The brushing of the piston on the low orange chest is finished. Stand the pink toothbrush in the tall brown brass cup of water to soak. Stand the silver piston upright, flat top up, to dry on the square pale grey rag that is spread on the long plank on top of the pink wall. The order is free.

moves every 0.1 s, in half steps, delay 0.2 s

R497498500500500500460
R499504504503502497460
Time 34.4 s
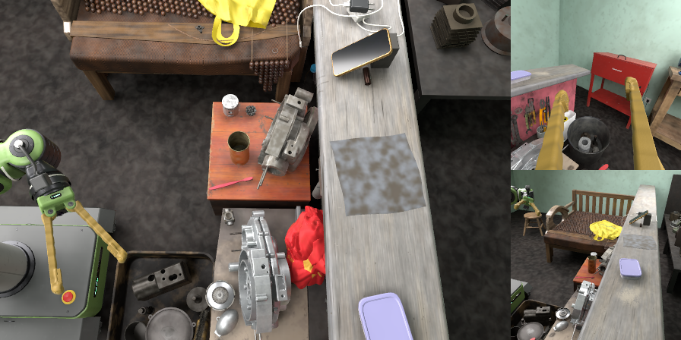C570 R428674264551507415422464450096e306572293

R503512511507504496460
R508524520513506496460
R510532524517508492460
R514544531521512490460
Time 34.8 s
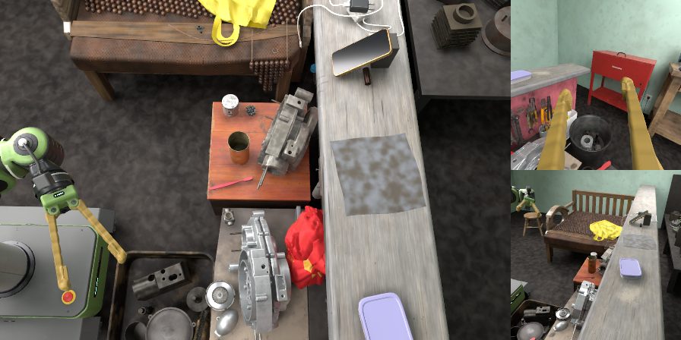C570 R429677267549510414419468450075e310572294

R515554538526516489465
R517562545527518487500
R515564547528520486500
R518568550530522487500
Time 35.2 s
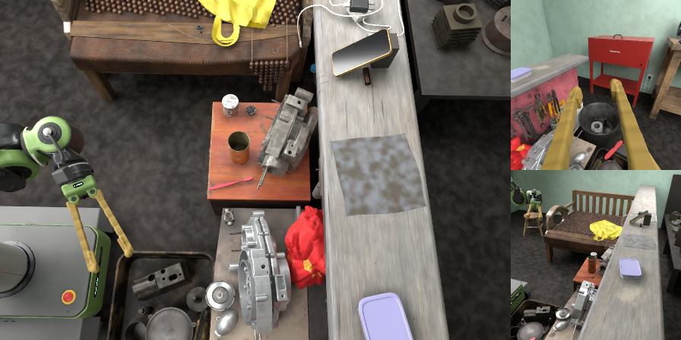C570 R432688274542521411412484455039e321576300

R518566550530522487500
R518568552530522487500
R517570551528522486500
R517570551528522486500
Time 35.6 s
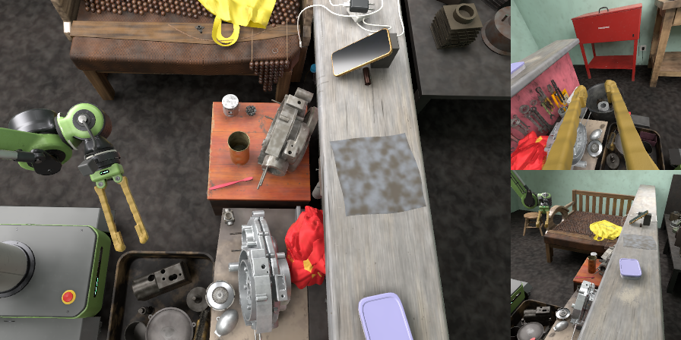C570 R436701284531534411406499466031e331580306

R518570552528522486500
R517570554528522486500
R518572555528522489500
R517570554528524489500
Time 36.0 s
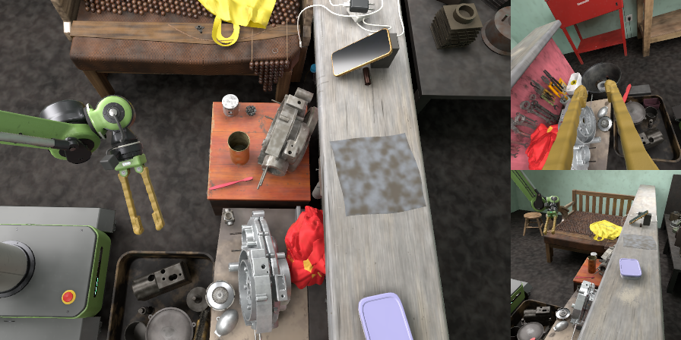C570 R440717295521548415402515484031e342586313

R518568552528524486500
R520570554528524486500
R517570554528522486500
R517572554528522486500
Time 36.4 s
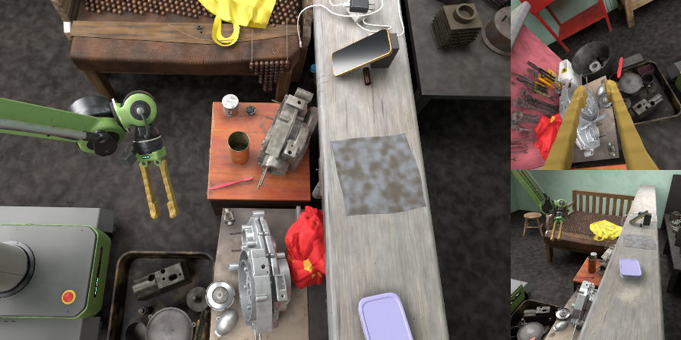C570 R445734308512564424404527508031e354595319

R517572554528524486500
R518572552527524487500
R518572552527524487500
R517570551527524487500
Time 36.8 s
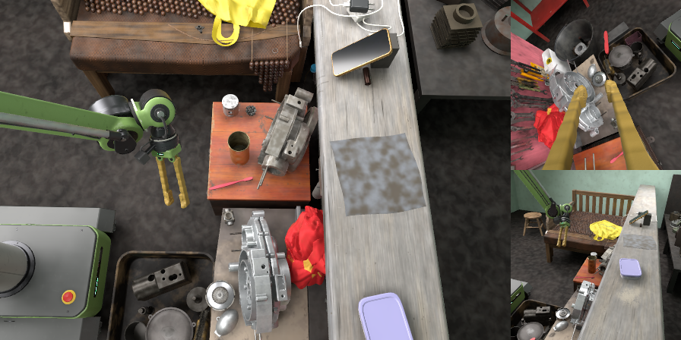C570 R449750320507577437411533530031e362602323

R518572552528524486500
R517570551528524486500
R517572548528524486500
R515574547527524487500
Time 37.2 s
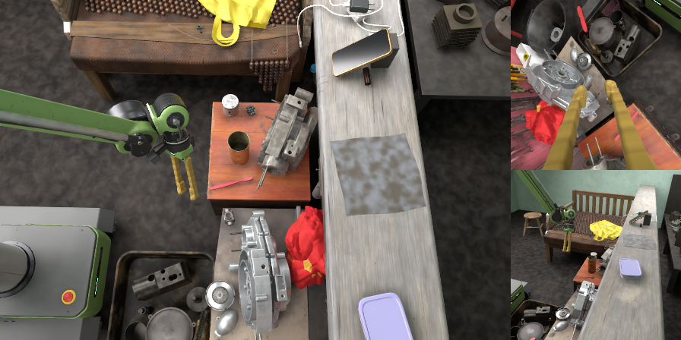C570 R453766331505587451421533552031e369609326

R514574545527524487500
R515574544527524487500
R515576541527524487500
R514578540527524487500
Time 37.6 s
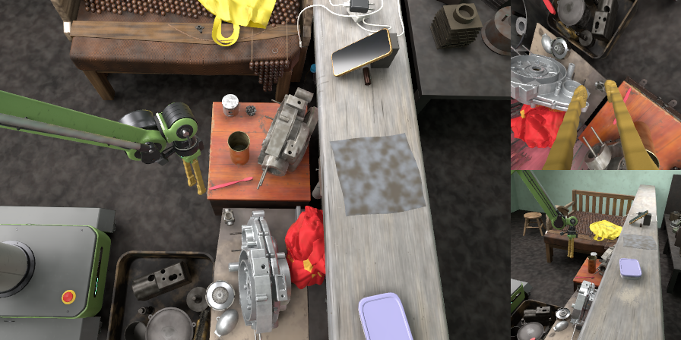C570 R456781340506594466434529569031e374616328

R513580535527524487500
R513582533528524489500
R511586531528524489500
R510590527526524489500
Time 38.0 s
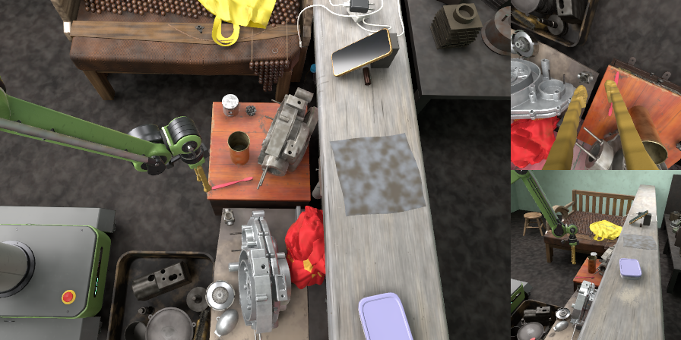C570 R460799348510598482450520584031e382626329

R507590524526524489500
R507580518521520490500
R506568514516516493500
R503552508511510494500
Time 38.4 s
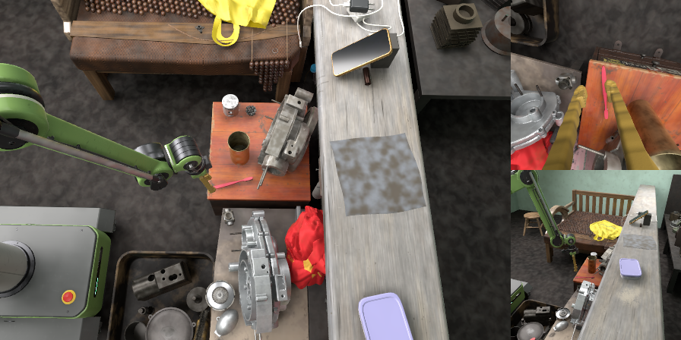C570 R462818354517599499468507594031e390640330

R500540506508508497500
R500522503506504497500
R499508501
R499500501500500500500
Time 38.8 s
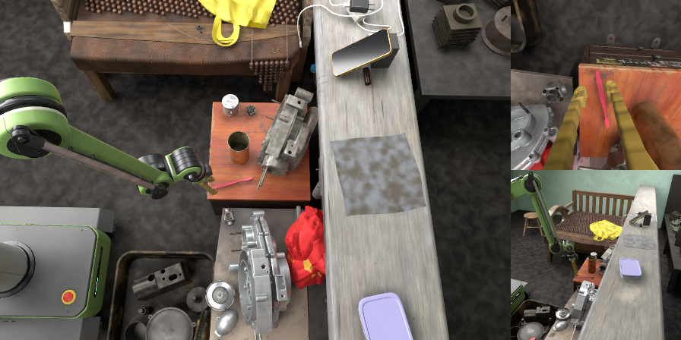C570 R463829356520598505475500597031e395651331

hold
hold
R499496499
hold
R499494499
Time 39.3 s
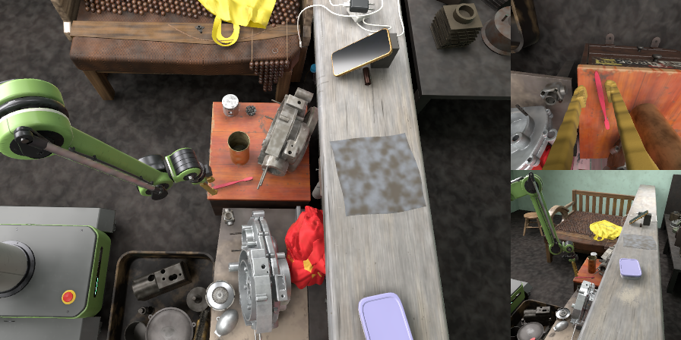C570 R463830356520598505475500597031e395652331

hold
hold
hold
hold
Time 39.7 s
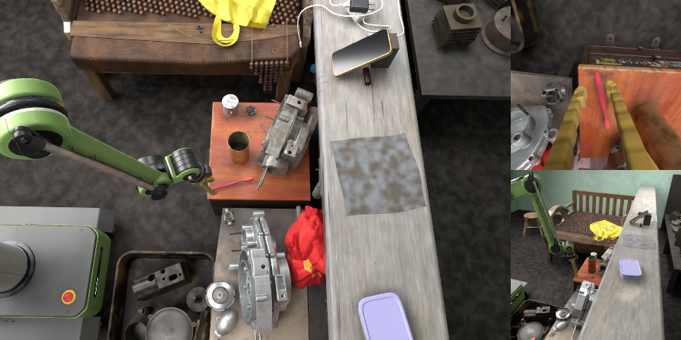C570 R463829356520598505475500597031e395651331

R499500501
R499504501
R500508503500502500500
R499508504
R499508504
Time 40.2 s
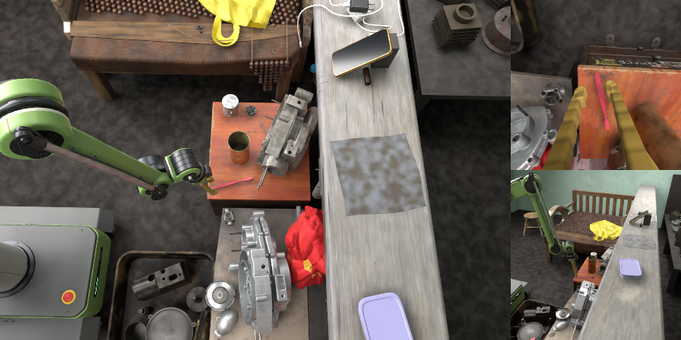C570 R463830356520598505475500597031e395652331

R497508503
R499510501500502500500
R499510501
R500510503
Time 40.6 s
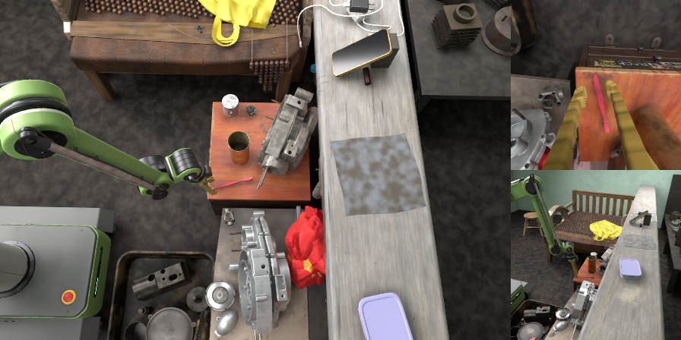C570 R462832357520598505476500597031e396654332

R500508503
R499508501
R499508501
R499508501
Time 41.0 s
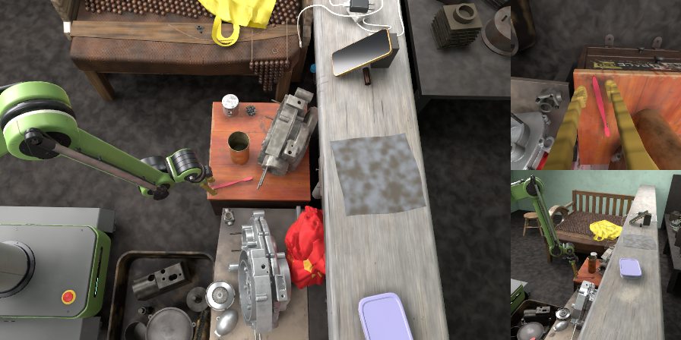C570 R462835357520598505477500597031e397657333

R500508500
R499506499
R499506499
R499506501
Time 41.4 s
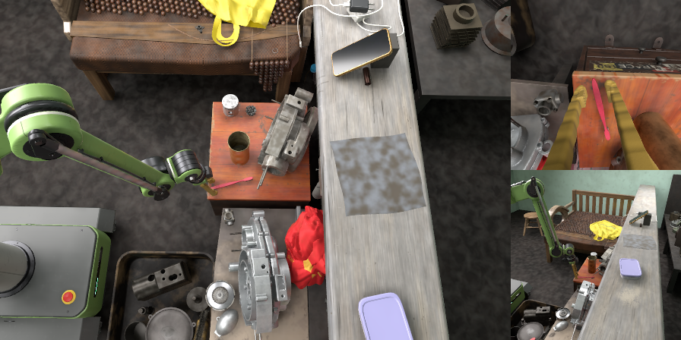C570 R462837357520598505477500597031e397658333

R500506500
R500506500
R500498500
hold
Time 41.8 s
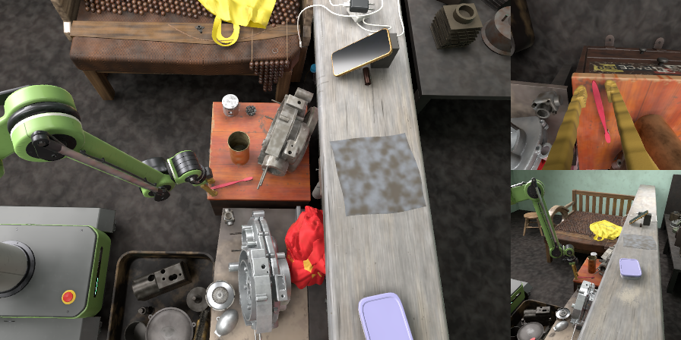C570 R462839357520598505477500597032e397660333

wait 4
R499498499500500500469
hold
hold
hold
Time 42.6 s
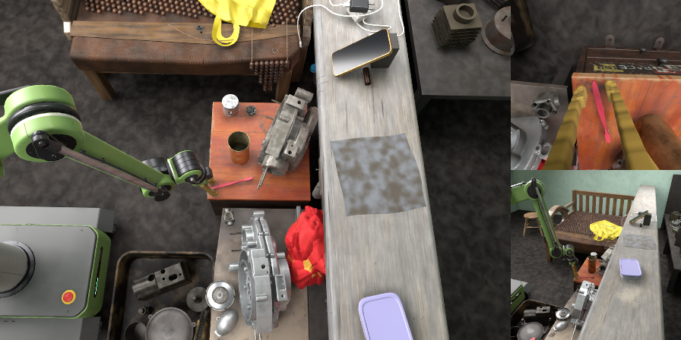C570 R462838357520598505477500597031e397660333

hold
hold
R499496501
hold
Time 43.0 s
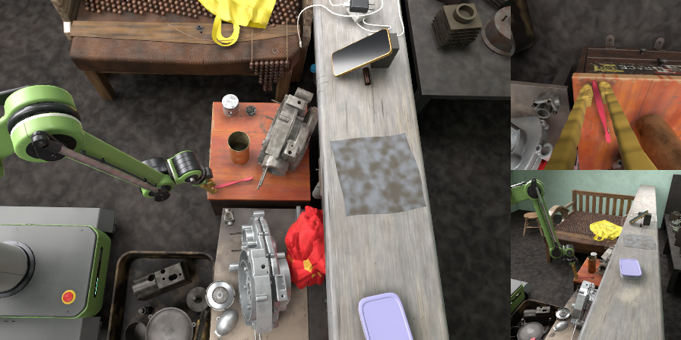C570 R462839357520598505477500597010e397660333

R500498500
hold
hold
hold
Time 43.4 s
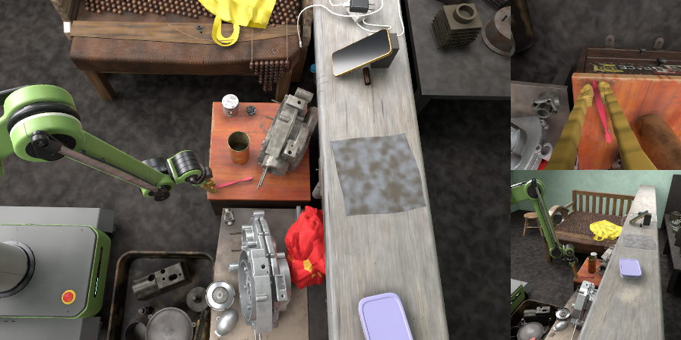C570 R462838357520598505477500597009e397660333

hold
hold
R500498503
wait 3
R499480499
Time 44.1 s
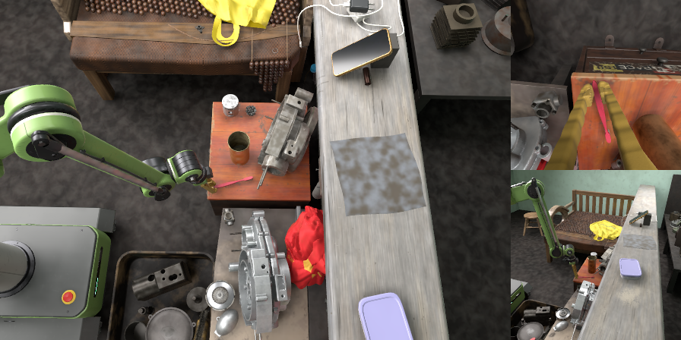C570 R462838357520598505477500597009e397660333

R497458500500502500500
R496444501506508503500
R497442503511514509500
R497442503517520511500
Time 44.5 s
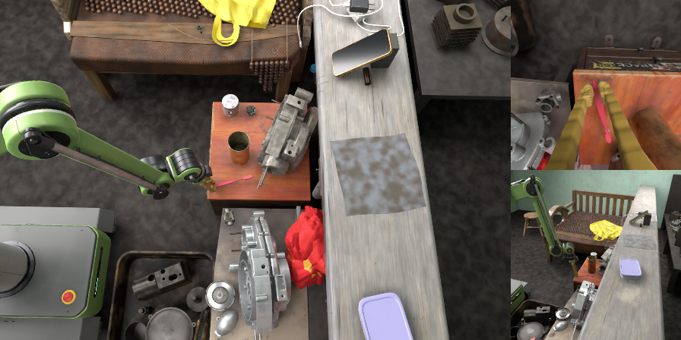C570 R462833357520598505478500598009e396656333

R497446503520524514500
R496448504521526516500
R497448503521528516500
R499448504521526516500
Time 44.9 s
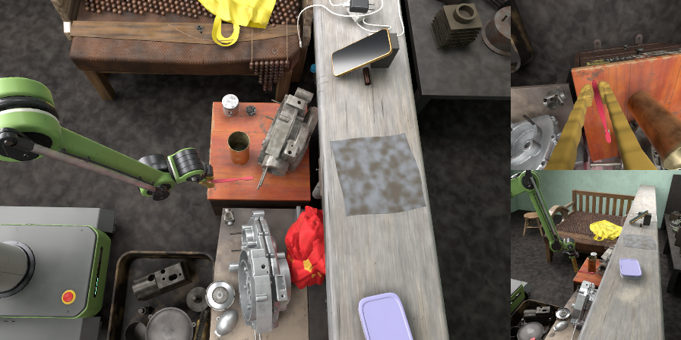C570 R461821358512598514494486599009e394646328

R497450506521526516500
R497450506521526516500
R497448506521526516500
R500450506521526516500
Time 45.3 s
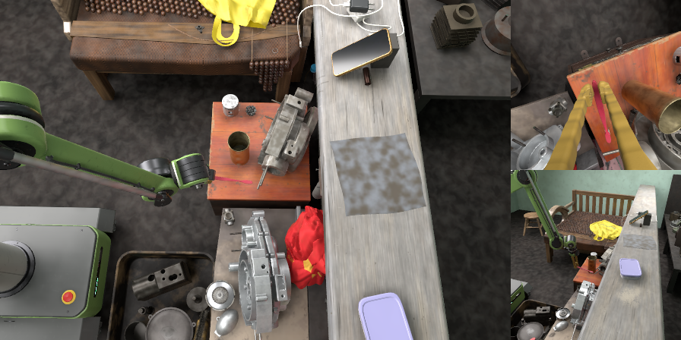C570 R461809359504596529519471594009e392636319

R500450506521526516500
R501448507520526517500
R503448508521526516500
R504448510521528516500
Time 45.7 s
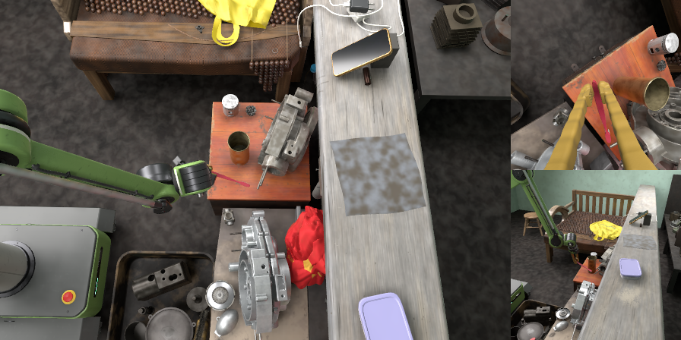C570 R461798360499590543541461583009e390631314

R504448510521528516500
R506450511521526516500
R506450514521526516500
R508452514521526516500
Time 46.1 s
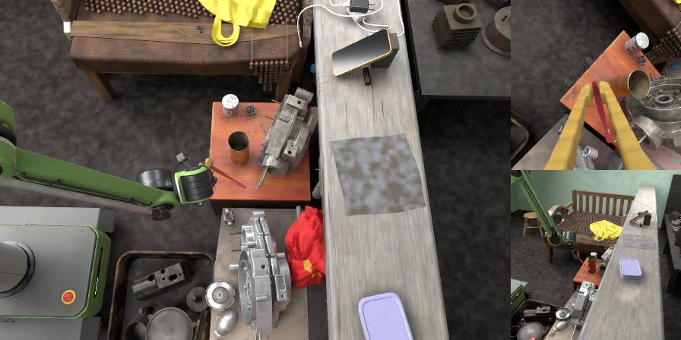C570 R462789362499584554559457568009e389627310

R510450516521526516500
R513450518521526516500
R514452520521528516500
R515456521521528516500
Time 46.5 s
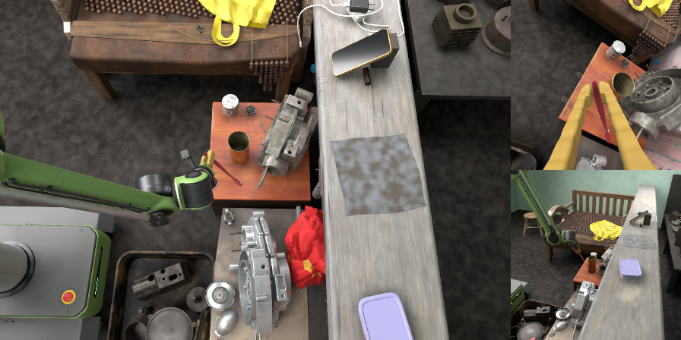C570 R464777366502574568578456546009e387623306

R517456523521526516500
R520458526521526516500
R523460526523526514500
R524462530523528514500
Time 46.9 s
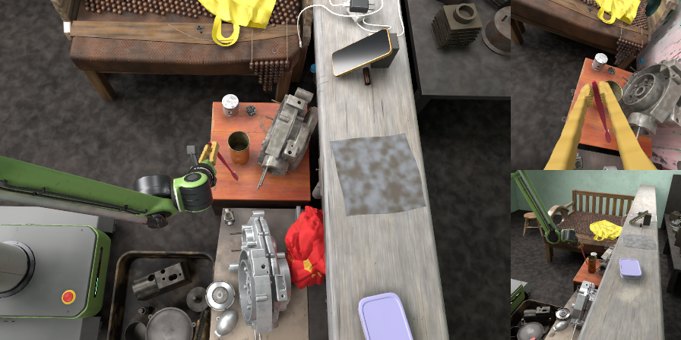C570 R468769370507565576588461526009e386621305

R527466530521528516500
R527470533521526516500
R530474533521526516500
R531478534521528516500
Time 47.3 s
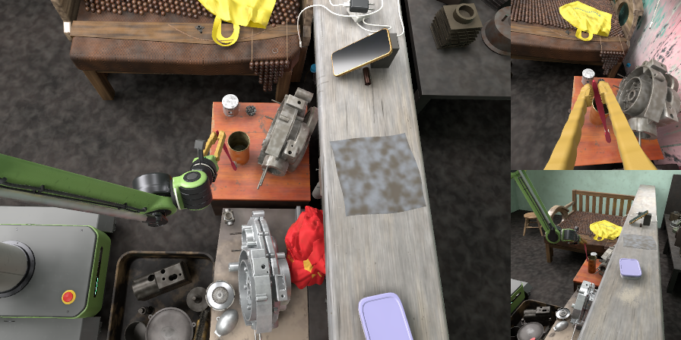C570 R474762376516554583595470501009e386621306

R531480534521528516500
R532484536520528514500
R532488536520526514500
R531492534520524514500
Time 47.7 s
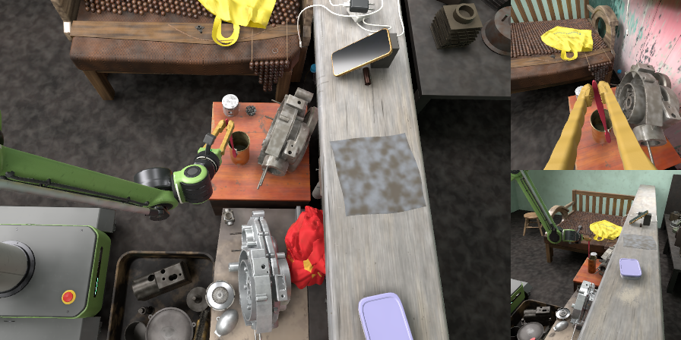C570 R481758385528542586596485476009e387624310

R528494528517522511500
R525494528513518510500
R523496526508512506500
R514498514504506501500
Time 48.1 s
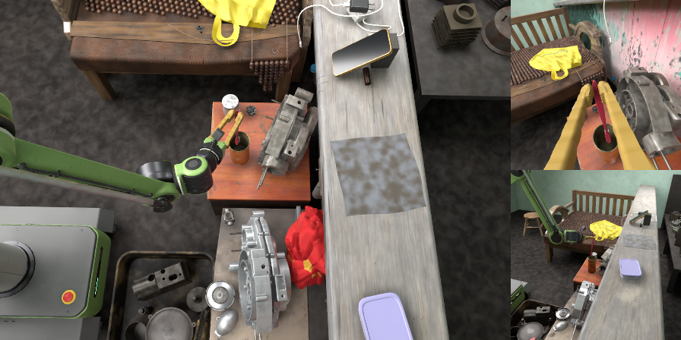C570 R487757391537535586592497461009e388627313

hold
hold
hold
R497508503
R497518506
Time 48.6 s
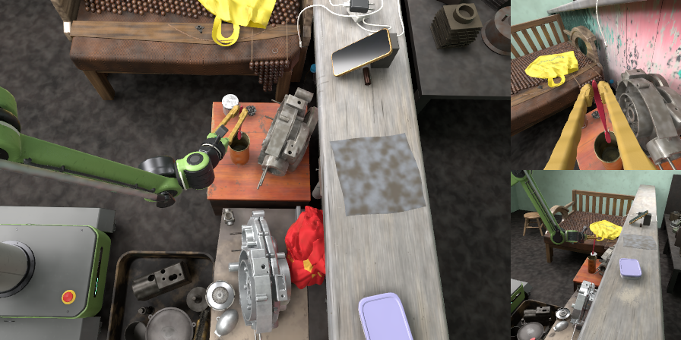C570 R490757393540534585591499457009e389628316

R496530507
R493536507
R494544506
R494552503499500501500
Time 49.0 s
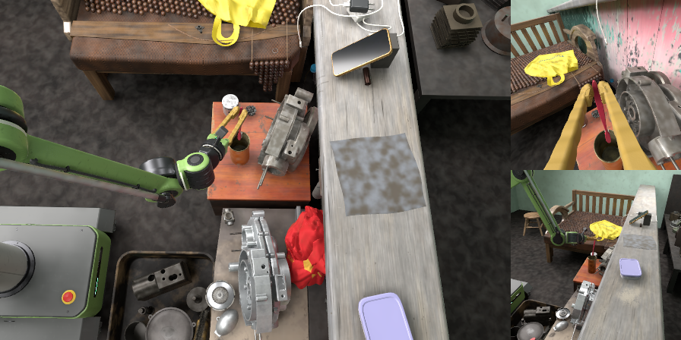C570 R490761394540533585591499457009e390632317

R493562499
R494566494
R496572493500500500500
R496572493
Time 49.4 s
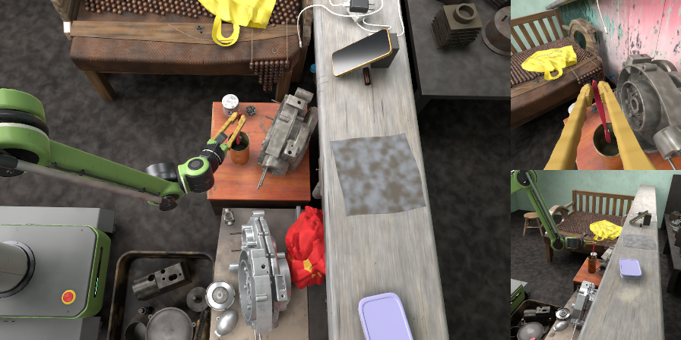C570 R488774395540534585590500457009e396644319

R496566493
R496560493
R496552496
R496544496
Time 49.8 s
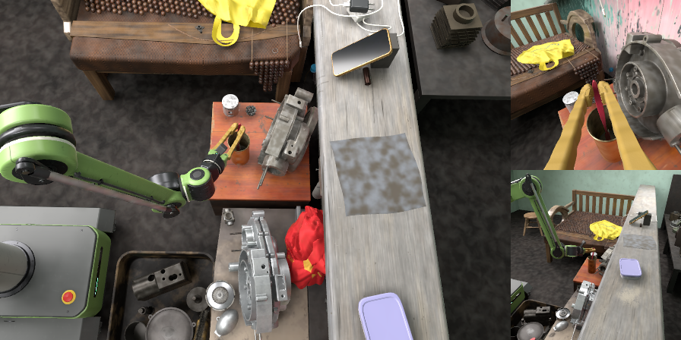C570 R488789393540533585590500457009e401657319

R499534496
R499528496
R497520497
R499512499500500500512
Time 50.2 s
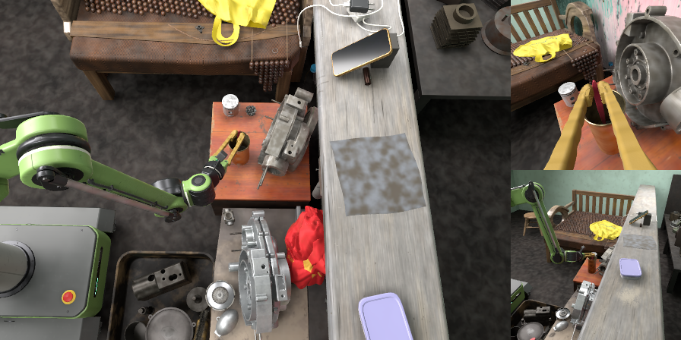C570 R488799392540533585590500457009e403665319

hold
hold
hold
hold
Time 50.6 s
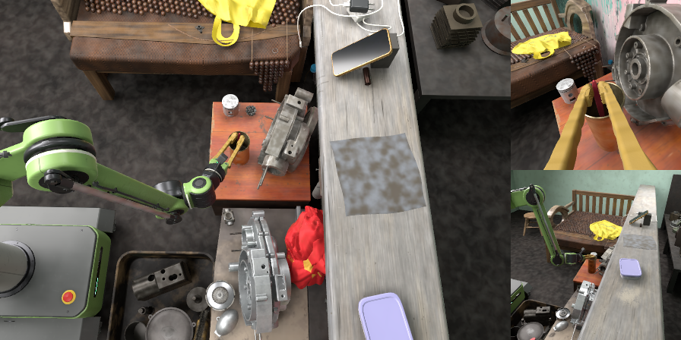C570 R487801392540533585590500457012e404666319

hold
hold
hold
R496484496
